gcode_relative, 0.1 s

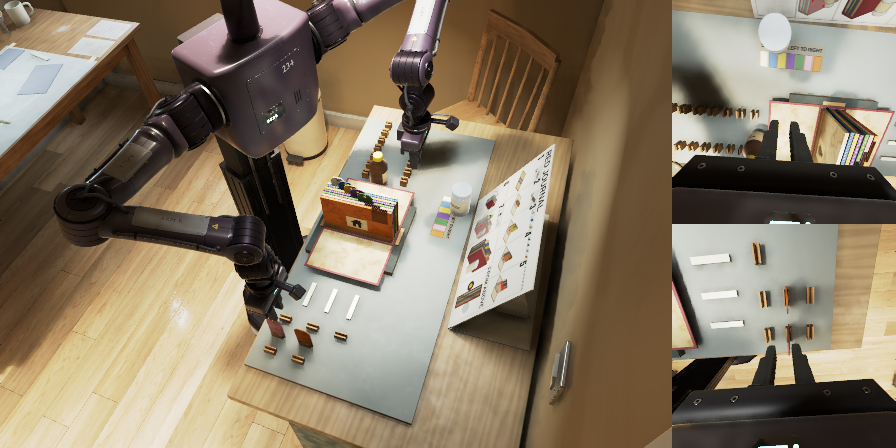R 385 -323 136, -1 1 -100, 38 -92 -1, 20. L 379 198 198, 0 0 -100, 37 -93 0, 14. Base. Camera 961 -565 1185, -48 39 -79, 72 69 -10

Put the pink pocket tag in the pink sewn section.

T1 G91 G1 X-0.5 Y-2.5 Z-1.9
